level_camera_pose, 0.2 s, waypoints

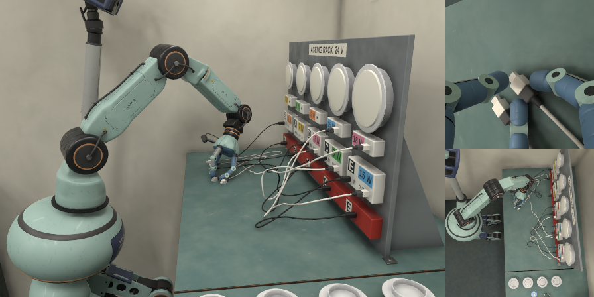R -40 433 1129, -37 74 -56, 41 67 62, 23, tips 0 -20 146, 17 9 146, -17 9 146. Base. Camera 1252, -1 29 96, 100 4 0
R490608532463574444541567562023t500500500i500500500m500500500 B500500500

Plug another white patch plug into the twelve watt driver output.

R490609532463574444541567562000t500512495i485492493m515492493
